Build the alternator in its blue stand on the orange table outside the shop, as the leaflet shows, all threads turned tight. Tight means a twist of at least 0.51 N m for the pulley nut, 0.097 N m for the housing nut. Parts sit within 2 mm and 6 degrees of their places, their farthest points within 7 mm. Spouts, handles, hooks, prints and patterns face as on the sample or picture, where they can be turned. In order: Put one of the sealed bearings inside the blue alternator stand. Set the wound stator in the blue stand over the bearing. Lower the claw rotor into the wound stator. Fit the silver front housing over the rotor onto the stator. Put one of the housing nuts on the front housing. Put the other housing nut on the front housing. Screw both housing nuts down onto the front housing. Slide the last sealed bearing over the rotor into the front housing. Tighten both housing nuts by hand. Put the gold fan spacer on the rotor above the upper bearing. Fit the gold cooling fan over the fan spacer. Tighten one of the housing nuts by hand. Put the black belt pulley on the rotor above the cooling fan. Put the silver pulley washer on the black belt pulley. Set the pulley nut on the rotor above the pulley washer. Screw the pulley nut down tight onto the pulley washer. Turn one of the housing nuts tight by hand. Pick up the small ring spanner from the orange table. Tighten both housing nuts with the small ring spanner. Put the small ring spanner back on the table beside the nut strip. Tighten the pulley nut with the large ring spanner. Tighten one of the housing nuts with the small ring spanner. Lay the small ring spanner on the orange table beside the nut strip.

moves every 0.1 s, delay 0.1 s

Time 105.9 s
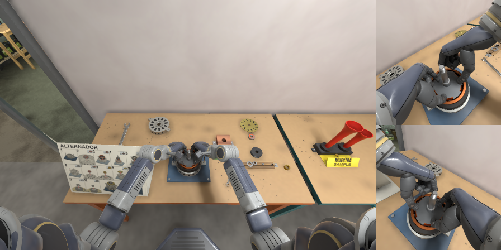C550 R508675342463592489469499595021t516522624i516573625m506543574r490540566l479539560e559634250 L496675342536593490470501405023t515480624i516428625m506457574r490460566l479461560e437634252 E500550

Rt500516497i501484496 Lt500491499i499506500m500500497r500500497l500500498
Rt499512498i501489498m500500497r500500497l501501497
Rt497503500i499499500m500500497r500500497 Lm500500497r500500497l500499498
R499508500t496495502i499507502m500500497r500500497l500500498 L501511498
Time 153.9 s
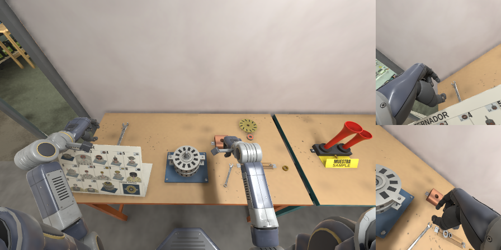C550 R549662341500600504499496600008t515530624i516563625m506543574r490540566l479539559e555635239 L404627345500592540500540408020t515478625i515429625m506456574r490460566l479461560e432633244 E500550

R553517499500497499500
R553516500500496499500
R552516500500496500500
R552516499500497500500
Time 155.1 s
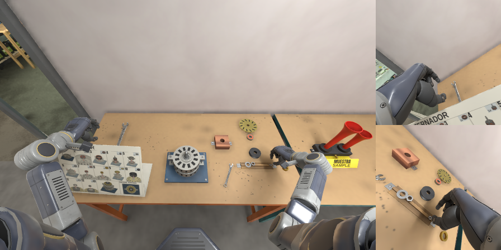C550 R617684342499600504484496599008t515530624i516563625m506543574r490540566l479539559e574630257 L404626345500592540500540408020t515478625i515429625m506456574r490460566l479461560e432633244 E500550

R507510499
hold
R499499499
hold
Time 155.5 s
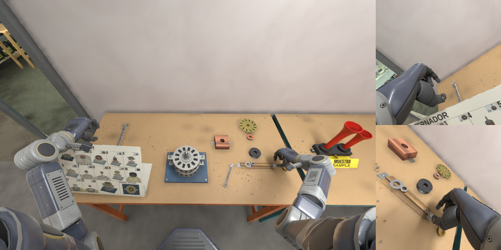C550 R622689342499600503483496598008t515530624i516563625m506543574r490540566l479539559e578628260 L404626345500592540500540408020t515478625i515429625m506456574r490460566l479461560e432633244 E500550

hold
hold
R499500499
R498500499
hold
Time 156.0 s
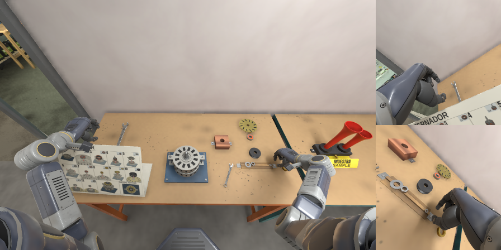C550 R622689342499600503483496598008t515530624i516563625m506543574r490540566l479539559e578628260 L404626345500592540500540408020t515478625i515429625m506456574r490460566l479461560e432633244 E500550

hold
hold
R498501499500496500500
R496502499500491500500
R494503500501487499500
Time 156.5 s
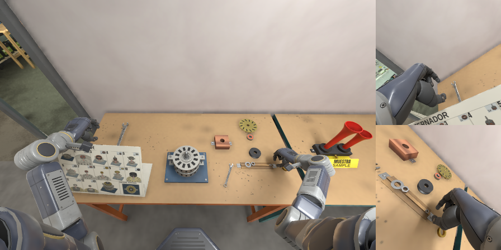C550 R621689342499600503481497598008t515530624i516563625m506543574r490540566l479539559e578628260 L404626345500592540500540408020t515478625i515429625m506456574r490460566l479461560e432633244 E500550

R493504500500484499500
R493505499500483500500
R495505499500484500500
R495509499500489500500
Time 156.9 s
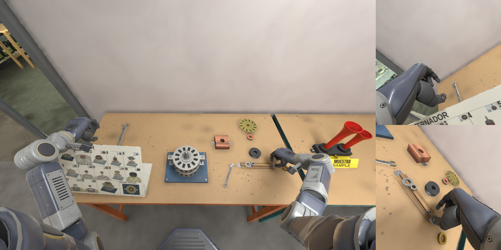C550 R619691342499600503459497591008t515530624i516563625m506543574r490540566l479539559e582626263 L404626345500592540500540408020t515478625i515429625m506456574r490460566l479461560e432633244 E500550

R496512499500495500500
R498512499
R500509499
hold
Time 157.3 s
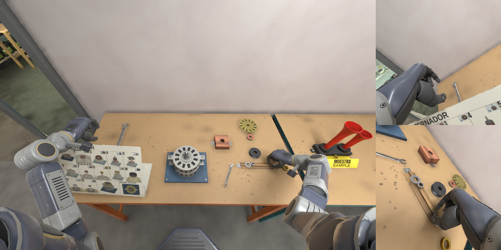C550 R617696342499600503450497587008t515530624i516563625m506543574r490540566l479539559e585623266 L404626345500592540500540408020t515478625i515429625m506456574r490460566l479461560e432633244 E500550

R499501499
hold
hold
Rt500504500i500498500
Ri500497500
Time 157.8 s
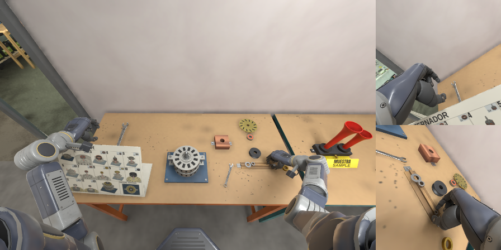C550 R617698342499600503450497587008t515530624i516563625m506543574r490540566l479539559e585623267 L404626345500592540500540408020t515478625i515429625m506456574r490460566l479461560e432633244 E500550

Rt500504500
Rt500504500i500497500
Ri500497500
Rt499504500i500496500
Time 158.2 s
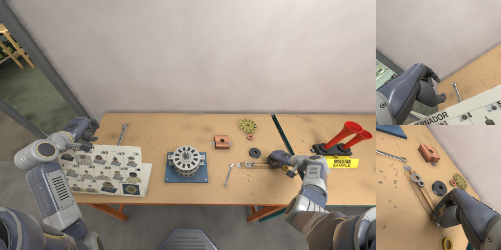C550 R617698342499600503450497587001t515535624i516560625m506543574r490540566l479539559e585623267 L404626345500592540500540408020t515478625i515429625m506456574r490460566l479461560e432633244 E500550

Rt500501500i500499500
Rt501505498i501495498m500500499
Rt501509497i501491497m500500497r500500497l500500498
Rt501510496i502490496
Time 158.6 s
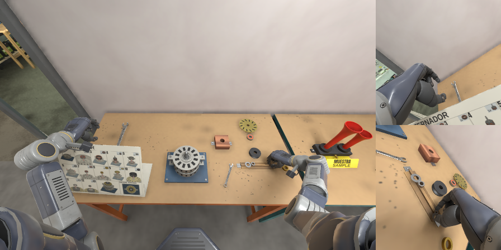C550 R617698342499600503450497587000t515537624i516559625m506543573r490540566l479539559e585623267 L404626345500592540500540408020t515478625i515429625m506456574r490460566l479461560e432633244 E500550

Rm500500497r500500497l501500497
Rt501510497i502490497m500500497r500500497
Rm500500497l501501498
Rm500500497r500500497l500500498
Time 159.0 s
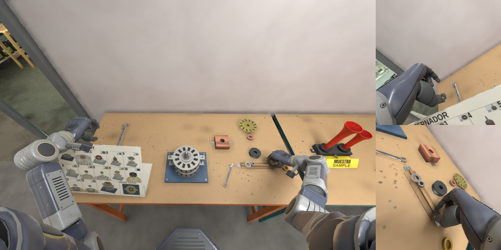C550 R617698342499600503450497587000t515538624i516559625m506544569r490540561l479539556e585623266 L404626345500592540500540408020t515478625i515429625m506456574r490460566l479461560e432633244 E500550

hold
R499498499t501509497i501489496m500500497r500501497l500500498
R499493499
R498486499500499500500m500500497r500501498l500501498
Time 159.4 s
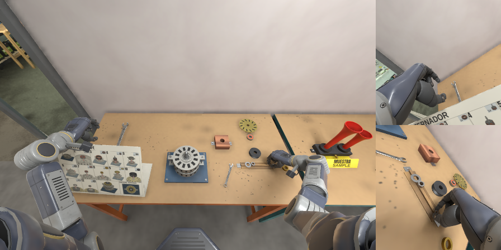C550 R617697342499600503450497587000t515538624i516558625m506544566r490540558l479540553e585623266 L404626345500592540500540408020t515478625i515429625m506456574r490460566l479461560e432633244 E500550

R488482499500495500500
R475480499500491500500
R461480498500487500500m500501499r500501499l500501499
R452480498500484500500
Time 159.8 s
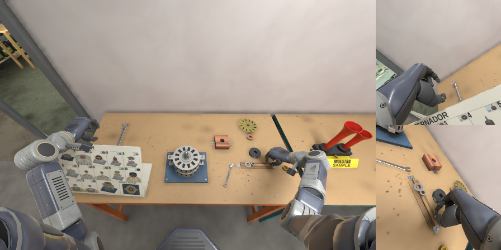C550 R610689342499600503442497582000t515537624i516558625m506544564r490541557l478540552e582626264 L404626345500592540500540408020t515478625i515429625m506456574r490460566l479461560e431633244 E500550

R449481498500482500500
R448481499500482501500r499502499l500501500
R448481499500482501500
R449481498500482501500e494502497
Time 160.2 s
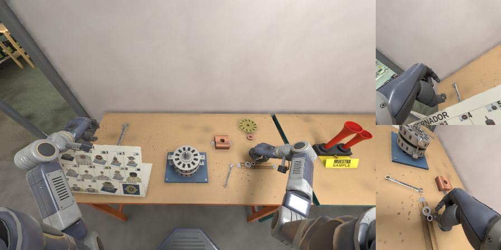C550 R588681341498600503423497564000t515537624i516558625m506545563r490543556l478542551e575629260 L404626345500592540500540408020t515478625i515429625m506456574r490460566l479461560e432633244 E500550

R449482498500482500500
R449482498500482500500
R448481498500482501500
R449481498500482501500
